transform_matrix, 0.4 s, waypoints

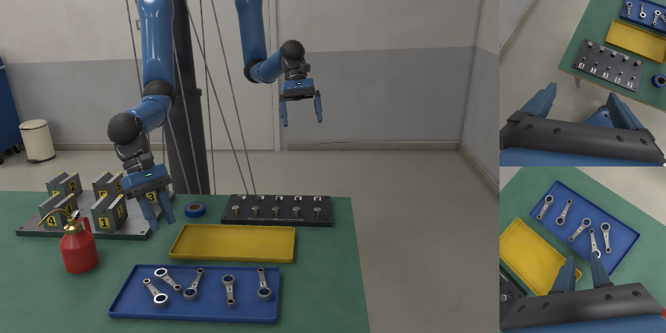R 451 -594 127, 49 -9 -87, -19 -98 0, 30. L 475 -44 215, 40 -38 -83, -74 -68 -5, 94. Base. Camera 1126 -1084 597, -59 70 -40, 78 62 -6
right matrix: 0.852 -0.189 0.489 0.451 -0.164 -0.982 -0.093 -0.594 0.498 -0.001 -0.867 0.127; gripper: 0.030
left matrix: 0.546 -0.735 0.402 0.475 -0.631 -0.676 -0.380 -0.044 0.552 -0.046 -0.833 0.215; gripper: 0.094
base: 0.000 0.000 0.000

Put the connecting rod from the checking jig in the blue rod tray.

right matrix: 0.853 -0.186 0.488 0.449 -0.165 -0.982 -0.087 -0.592 0.496 -0.006 -0.868 0.129
left matrix: 0.546 -0.735 0.402 0.475 -0.631 -0.676 -0.380 -0.044 0.551 -0.047 -0.833 0.214
